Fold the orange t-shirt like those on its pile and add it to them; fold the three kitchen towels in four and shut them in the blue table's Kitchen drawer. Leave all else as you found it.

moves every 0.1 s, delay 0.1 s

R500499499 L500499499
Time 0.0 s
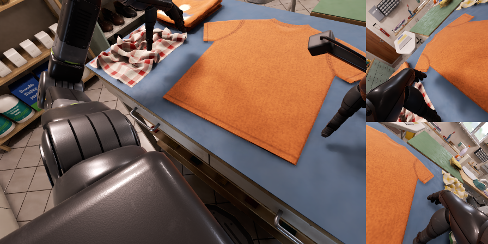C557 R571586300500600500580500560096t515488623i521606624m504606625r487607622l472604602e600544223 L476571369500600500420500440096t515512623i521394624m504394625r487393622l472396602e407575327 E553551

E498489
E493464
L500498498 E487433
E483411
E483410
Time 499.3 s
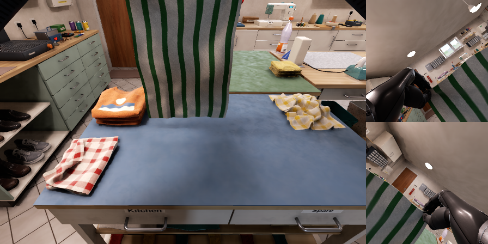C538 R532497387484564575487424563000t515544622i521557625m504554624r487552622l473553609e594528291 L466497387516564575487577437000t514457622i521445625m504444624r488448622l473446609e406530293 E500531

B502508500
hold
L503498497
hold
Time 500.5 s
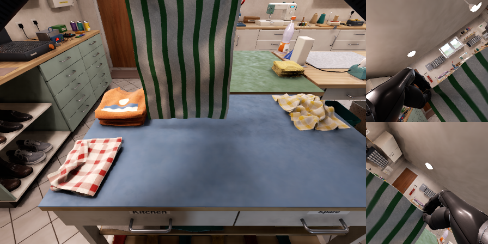C538 R532497387484564575487424563000t515544622i521557625m504554624r487552622l473553609e593528291 L465497387516564575487577437000t514457622i521445625m504444624r488448622l473446609e405531293 E500531

hold
hold
hold
hold
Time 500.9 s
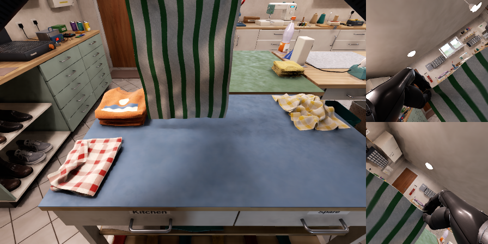C538 R532497387484564575487424563000t515544622i521557625m504554624r487552622l473553609e593528291 L465497387516564575487577437000t514457622i521445625m504444624r488448622l473446609e405531293 E500531

R502504505 L501504506
R503510512499500500500 L503510513499500500500
R504514515 L504514516
R503513512499500500500 L504513513499500501500
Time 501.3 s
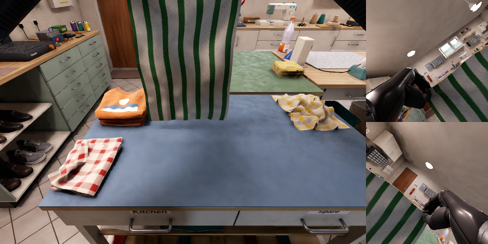C538 R533500391484565574487424564000t515544622i521557625m504554624r487552622l473553609e592529293 L466500391516565574487576436000t514457622i521445625m504444624r488448622l473446609e407532295 E500531

R503512507 L503511507499501501500
R503511503499501500500 L503511503
R502509501 L502510501499500500500
R502509500499500499500 L501510500499500500500
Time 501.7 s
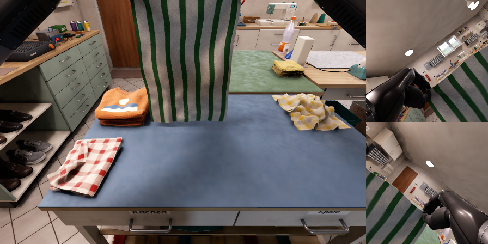C538 R534505393485566573487425565000t515544622i521557625m504554624r487552622l473553609e592532293 L468505394516566573486575436000t514457622i521445625m504444624r488448622l473446609e408534296 E500531

R501509497498500499500 L501508497498500500500
R502508492497500499500 L500508492497500501500
R500506485497500499500 L501506485497500501500
R500506479497500499500 L500506480497500501500
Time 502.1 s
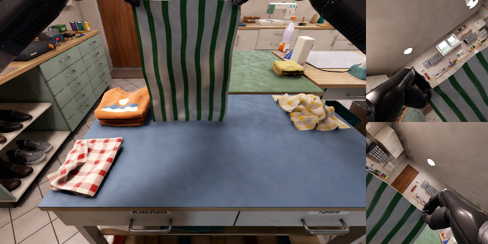C538 R535509391486569571486427567000t515544622i521557625m504554624r487552622l473553609e595533292 L468509391515569571485573433000t514457622i521445625m504444624r488448622l473446609e407535295 E500531

R499505475497500500500 L500506476497500500500
R500506474497500500500e513499491 L499506474496500501500e486499492
R499507474496500499500 L499507474496500501500
R499508475496500499500 L499507474496500501500
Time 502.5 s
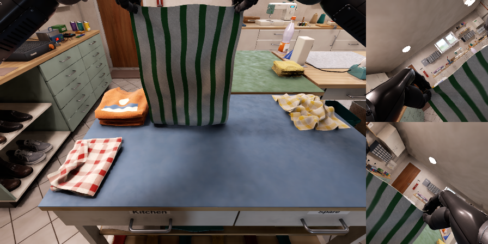C538 R534512381486571569486430570000t515544622i521557625m504554624r487551622l473553609e600533289 L468512382514572568484570430000t514457622i521445625m504444624r488448622l473446609e401535292 E500531

R499509476495500499500 L500508476495500501500
R499510478493500499500 L500509478493501501500
R500510479492500498500 L500510480492501502500
R500511480492500498500 L499511479492500502500
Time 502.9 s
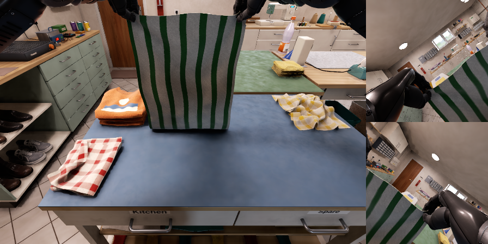C538 R534516373487577562485436576000t515544622i521557625m504554624r487551622l473553609e603533287 L467516373514577562483564425000t514457622i521445625m504444624r488448622l473446609e398536290 E500531

R499512479492500498500 L500512479492500502500
R499513479492500499500 L500513478492500502500
R500513479492500499500 L500514479492500502500
R500514479492499498500e506498494 L500515479492500502500e494498495
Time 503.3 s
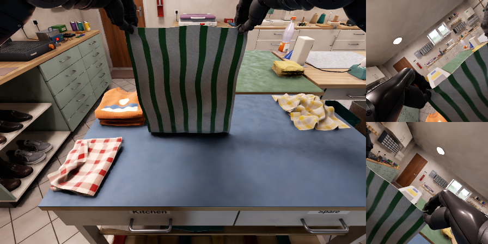C538 R534522365489583554484445582000t515544622i521557625m504554624r487551622l473553609e605533285 L467522365512583554482555419000t514456622i521445625m504444624r488448622l473446609e396536289 E500531

R499515479492499498500e505497494 L501516479492500502500e493498495
R499517478492500498500 L500517479492500502500
R500518478492500498500 L500517479492500501500
R500519479492500498500 L500518479492500501500
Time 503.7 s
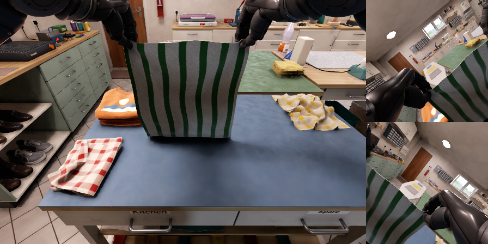C538 R534529357491589545482454587000t515544622i521557625m504554624r487551622l473553609e607533283 L467529357510589545481546413000t514456622i521445625m504444624r488448622l473446609e394536287 E500531

R500519479492500498500 L500519478492500502500
R499520479492500499500 L500520478492500502500
R499520478492500499500 L500521479492500502500
R499522479491500498500 L500521479492500502500
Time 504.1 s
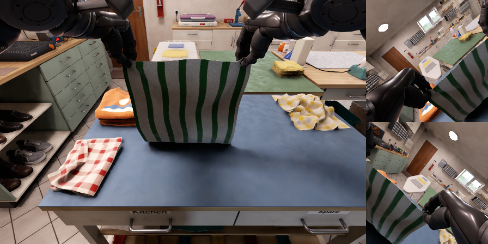C538 R534537349492593536482464591000t515544622i521557625m504554624r487551622l473553609e609534282 L467537349508593535480536409000t514456622i521445625m504444624r488448622l473446609e392537286 E500531

R499522479492500498500 L500522479492500502500
R500524479492500498500 L500524478492500502500
R500524478492500498500 L500525478492500502500
R500525478492500498500e505503496 L500525478492500502500e495504497
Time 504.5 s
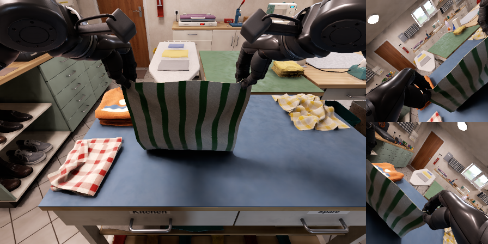C538 R534547340495597525481474595000t515544622i521557625m504554624r487551622l473553609e611536281 L467547341505597526479526406000t514456622i521445625m504444624r488448622l473446609e390539285 E500531

R499525478492500499500 L500525479492500502500e495502496
R499526478492500499500 L500526479492500501500e495506497
R499527478492500498500 L500527478492500501500e495509498
R500527480492500498500 L500526479492500502500e496508499
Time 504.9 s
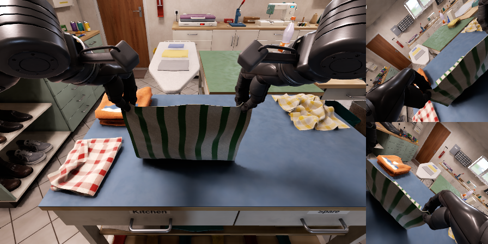C538 R534558332497599515480485597000t515544622i521557625m504554624r487551622l473553609e613538280 L467558332504599515479516404000t514456622i521445625m504444624r488448622l473446609e388542284 E500531

R500517487 L500517486
hold
L500500498499500500500
R500498499
